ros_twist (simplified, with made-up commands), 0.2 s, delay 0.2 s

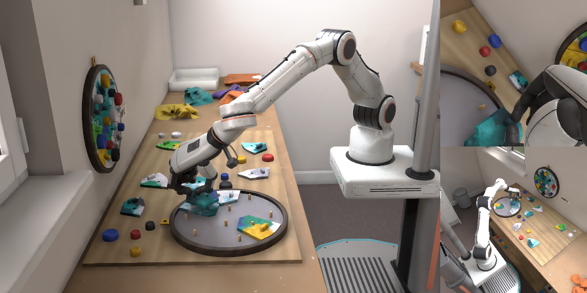R 661 389 80, 0 -33 -94, 100 0 1, 0, tips 25 51 154, 26 78 156, 9 61 97, -14 57 87, -29 54 77. Base. Camera 510 1525 679, 6 -93 -37, -100 -4 -4

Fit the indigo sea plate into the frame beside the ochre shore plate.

twist: {linear: {x: -0.085, y: 0.093, z: -0.047}, angular: {x: -0.01, y: -0.04, z: -0.46}}
gripper: {position: 0.000}
thumb: {thumb_x: 0.000, thumb_y: 0.000, thumb_z: 0.000}
index: {index_x: 0.000, index_y: 0.000, index_z: 0.000}
middle: {middle_x: 0.000, middle_y: 0.000, middle_z: 0.000}
ring: {ring_x: 0.000, ring_y: 0.000, ring_z: 0.000}
little: {little_x: 0.000, little_y: 0.000, little_z: 0.000}
cmd_vel: {linear: {x: 0.000, y: 0.000}, angular: {z: 0.00}}
